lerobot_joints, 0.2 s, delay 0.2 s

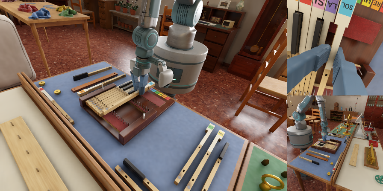R joints 13 37 135 14 7 -9, 393 -75 793, 1 3 -100, 31 95 3, 11. Torso joints 183. Base. Camera 920 119 1196, -76 -25 -60, -39 92 10
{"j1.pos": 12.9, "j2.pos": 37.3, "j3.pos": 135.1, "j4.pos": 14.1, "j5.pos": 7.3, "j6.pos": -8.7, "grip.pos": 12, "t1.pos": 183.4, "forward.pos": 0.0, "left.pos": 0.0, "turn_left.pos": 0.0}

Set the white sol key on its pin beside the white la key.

{"j1.pos": 12.9, "j2.pos": 39.2, "j3.pos": 134.8, "j4.pos": 17.3, "j5.pos": 5.8, "j6.pos": -11.5, "grip.pos": 0, "t1.pos": 183.4, "forward.pos": 0.1, "left.pos": 0.1, "turn_left.pos": 0.0}
